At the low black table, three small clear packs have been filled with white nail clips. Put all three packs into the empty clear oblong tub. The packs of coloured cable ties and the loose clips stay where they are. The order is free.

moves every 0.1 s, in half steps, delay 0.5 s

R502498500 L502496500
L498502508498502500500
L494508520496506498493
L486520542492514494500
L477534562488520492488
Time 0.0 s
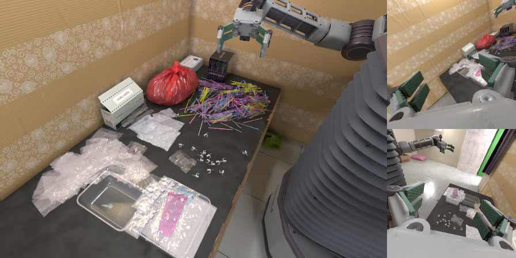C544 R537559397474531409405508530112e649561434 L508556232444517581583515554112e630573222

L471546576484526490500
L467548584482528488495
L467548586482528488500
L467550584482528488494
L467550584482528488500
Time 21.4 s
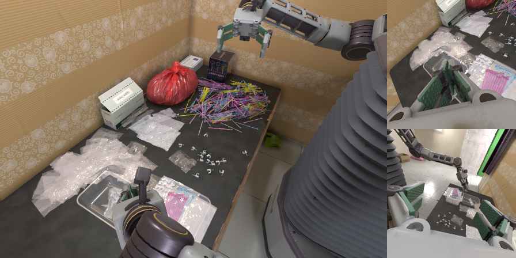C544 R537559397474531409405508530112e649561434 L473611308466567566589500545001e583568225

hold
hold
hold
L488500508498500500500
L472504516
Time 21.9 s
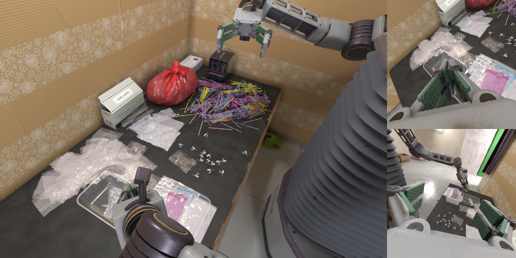C544 R537559397474531409405508530112e649561434 L473611308466567566589500545001e583568225

L450510527498500498500
L434516537
L424518543496500500500
L428526541494500500500
L442540537494500498500
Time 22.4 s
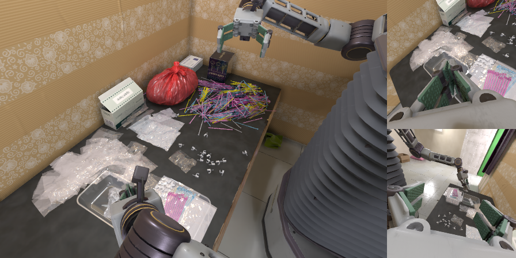C544 R537559397474531409405508530112e649561434 L469612311467567566589500545001e580569228

L460558532494498498500
L478562522494498498500
L492558514494498498500
L498540506
L500522504496500500500
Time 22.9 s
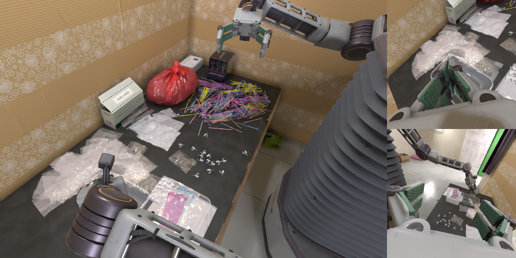C544 R537559396474531409405508530112e649561434 L451622321469570564590499544001e563566247

L500506500
L502500500498500502526
hold
hold
hold
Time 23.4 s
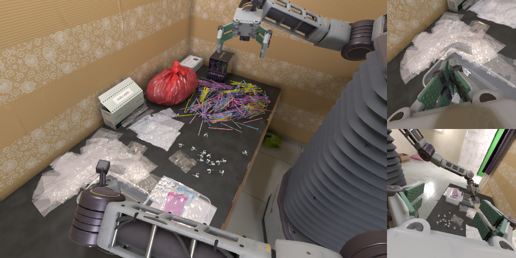C544 R537559397474531409405508530112e650561434 L449634324470573561590499544001e558564258

hold
hold
hold
hold
L502482498
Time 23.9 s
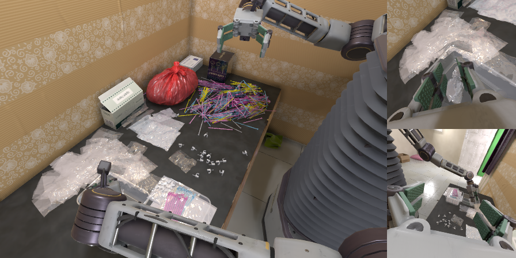C544 R537559397474531409405508530112e650561434 L449634324469573561590500544032e558564258

L504466494502498500500
L510442486e508502460
L520428482504500500500e517504446
L538426482506500502500e531510440
L556442487e543514438
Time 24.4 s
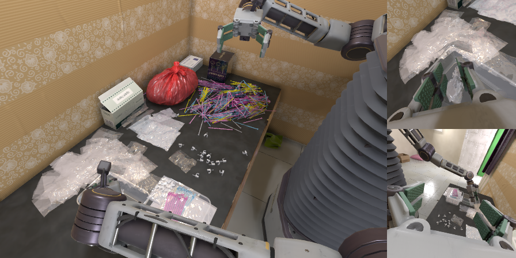C544 R537559397474531409405508530112e650561434 L449633324469573561590500545032e558564257

L578458491
L596472497
L602480499502502500500
L602484499
L584486501
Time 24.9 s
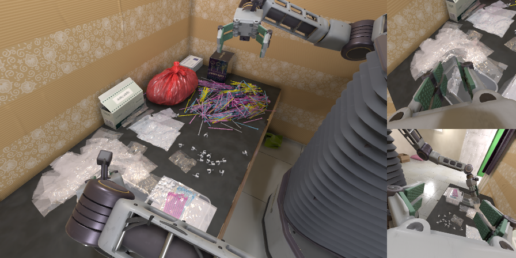C544 R537559397474531409405508530112e650561434 L456617320468571562589500546032e566566242

L558490501
L530492500
hold
hold
hold
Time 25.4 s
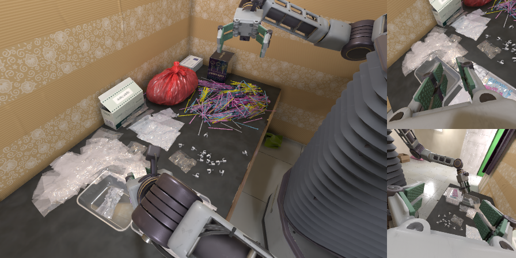C544 R537559397474531409405508530112e649561434 L481612319468571563589500546032e583570227

hold
hold
hold
L502506502
L502518504
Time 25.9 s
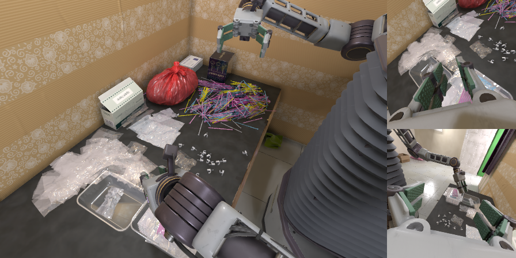C544 R537559397474531409405508530112e649561434 L485611319468571563589500545032e585570225

L500530506
L500536508
L500532506e498504510
L500524502
L500516500
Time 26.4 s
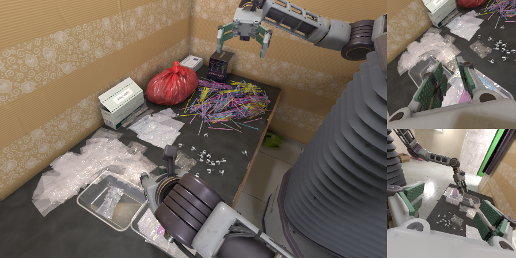C544 R537559397474531409405508530112e649561434 L485614320468571563589500545032e586570226

L502510502
hold
hold
L500498500500500502490
L502498500500500500490
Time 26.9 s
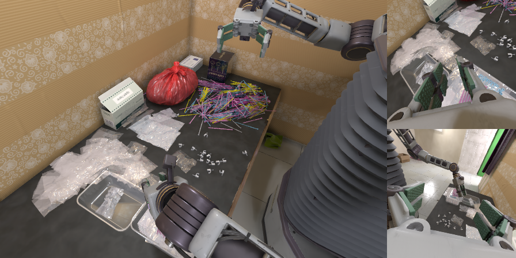C544 R537559397474531409405508530112e649561434 L484622321468571563589500545032e586572228

L502498500500500500490
L500496500500500500490
L500496500500500500490
L500496500500500500493
L502496498500500500494
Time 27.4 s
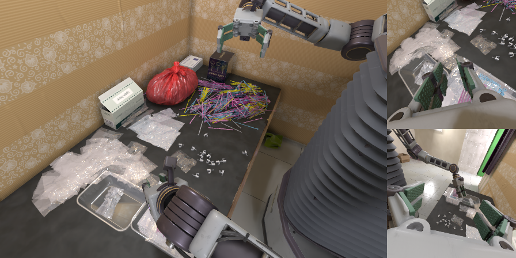C544 R537559397474531409405508530112e649561434 L485622321468571563589500545023e586572229

hold
hold
hold
L500498500
hold
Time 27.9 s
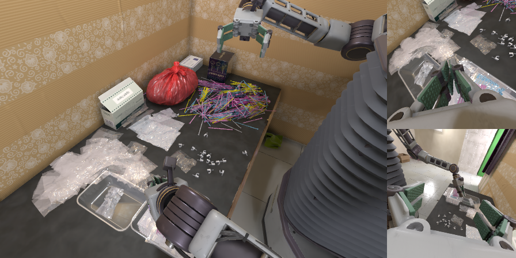C544 R537559397474531409405508530112e649561434 L485622321468571563589500545001e586572229

hold
hold
hold
hold
hold
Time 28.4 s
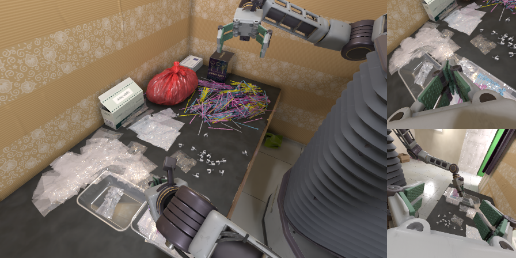C544 R537559397474531409405508530112e649561434 L484623321468571563589500545000e586572229

hold
hold
hold
hold
hold
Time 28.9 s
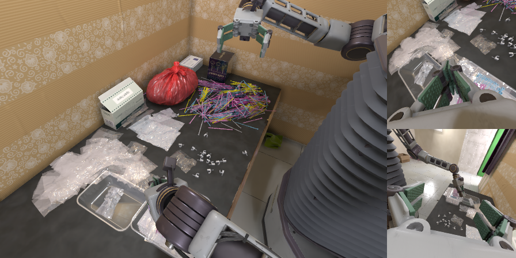C544 R537559397474531409405508530112e649561434 L484622321468571563589500545000e586572229

hold
hold
hold
hold
hold
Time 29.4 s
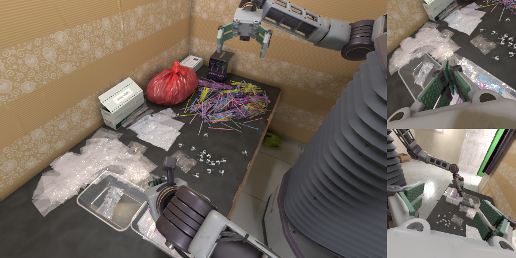C544 R537559397474531409405508530112e649561434 L484622321468571563589500545000e586572229

hold
hold
hold
hold
hold
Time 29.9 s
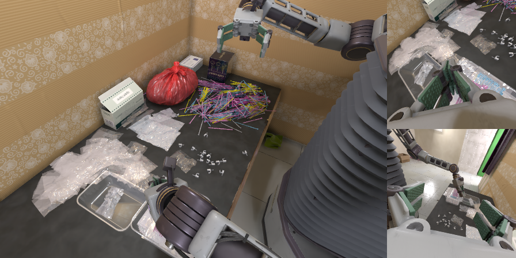C544 R537559397474531409405508530112e649561434 L484622321468571563589500545000e586572229

hold
hold
hold
hold
hold
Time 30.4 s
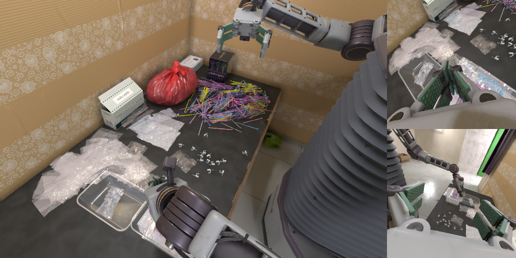C544 R537559397474531409405508530112e649561434 L484622321468571563589500545000e586572229

hold
hold
hold
hold
hold
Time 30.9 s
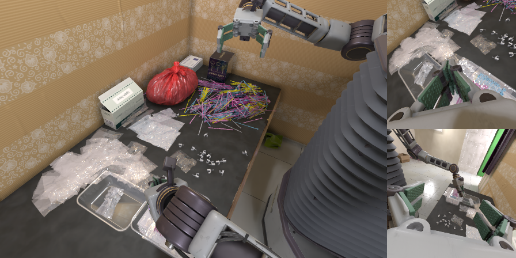C544 R537559397474531409405508530112e649561434 L484622321468571563589500545000e586572229

hold
hold
hold
hold
hold
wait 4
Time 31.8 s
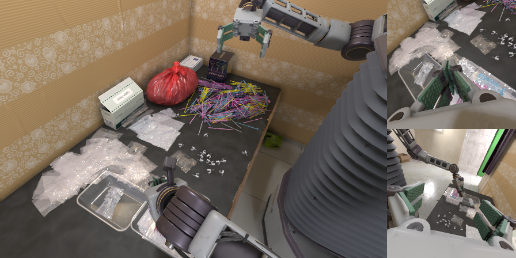C544 R537559397474531409405508530112e649561434 L484622321468571563589500545000e586572229

hold
hold
hold
L500492500
L496484500
